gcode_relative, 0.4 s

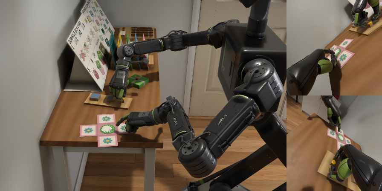R 511 -168 823, 1 4 -100, 21 98 4, 13, tips 17 27 106, 17 67 108, 6 43 74, -10 40 66, -22 39 60. L 462 64 814, 34 -7 -94, -92 20 -35, 0, tips 33 -78 95, 29 -109 122, 5 -40 64, -10 -38 58, -22 -37 55. Base. Camera 419 1108 1626, 0 -85 -52, -100 -1 2

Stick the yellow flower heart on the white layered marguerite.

T1 G91 G1 X0.0 Y0.0 Z0.0 A0.0 B0.0 C0.0 S6.8
T1 M100 (index) 1.4 -3.2 0.2
